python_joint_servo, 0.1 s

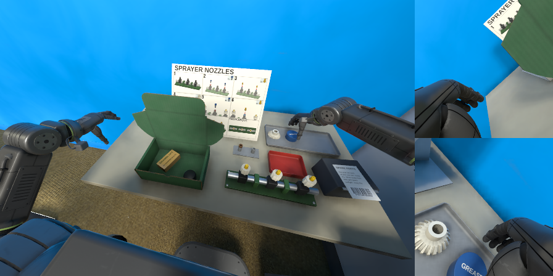R joints 89 48 -97 78 74 -48 28, 657 -266 54, 0 0 -100, 99 17 0, 77, tips 12 -6 105, 18 84 105, 3 84 105, -11 85 102, -24 84 88. L joints -26 47 50 128 63 -62 2, 418 453 127, 42 0 -91, -91 0 -42, 81, tips 13 10 103, 18 -89 104, 3 -89 105, -11 -90 102, -24 -88 86. Torso joints 617. Base. Camera 131 18 486, 66 15 -73, 22 -98 0
right.servo_j([1.556, 0.831, -1.692, 1.368, 1.296, -0.846, 0.491])
right.gripper.move(0.077)
right.move_thumb(0.012, -0.006, 0.105)
right.move_index(0.018, 0.084, 0.105)
right.move_middle(0.003, 0.084, 0.105)
right.move_ring(-0.011, 0.085, 0.102)
right.move_little(-0.024, 0.084, 0.088)
left.servo_j([-0.449, 0.828, 0.873, 2.228, 1.104, -1.077, 0.043])
left.gripper.move(0.081)
left.move_thumb(0.013, 0.010, 0.103)
left.move_index(0.018, -0.089, 0.104)
left.move_middle(0.003, -0.089, 0.105)
left.move_ring(-0.011, -0.090, 0.102)
left.move_little(-0.024, -0.088, 0.086)
torso.move(0.617)
base.move(0.000, 0.000, 0.000)

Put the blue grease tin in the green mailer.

right.servo_j([1.510, 0.822, -1.699, 1.352, 1.264, -0.800, 0.507])
right.gripper.move(0.074)
right.move_thumb(0.012, -0.004, 0.105)
right.move_index(0.018, 0.081, 0.105)
right.move_middle(0.003, 0.081, 0.105)
right.move_ring(-0.011, 0.082, 0.102)
right.move_little(-0.024, 0.082, 0.089)
